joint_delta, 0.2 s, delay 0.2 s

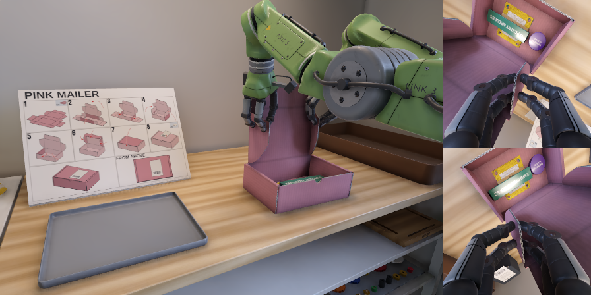R joints -11 12 70 33 52 -123 -7, 634 -51 194, 25 22 -94, 41 86 31, 0, tips 17 -9 146, 18 6 145, -18 8 146, -18 -7 146. L joints 0 9 74 34 57 -126 -14, 633 145 196, 26 -22 -94, -42 85 -31, 0, tips 18 11 146, 18 -5 145, -18 -8 146, -18 8 146. Torso joints 676. Base. Camera 7 548 353, 87 -40 -29, -41 -91 3

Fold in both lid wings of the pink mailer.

R512545477469548450392504t501497501i500501500m500503500r500498500 L508550476463541447396504t501502500i500499500m500497500r500501500 B500500500
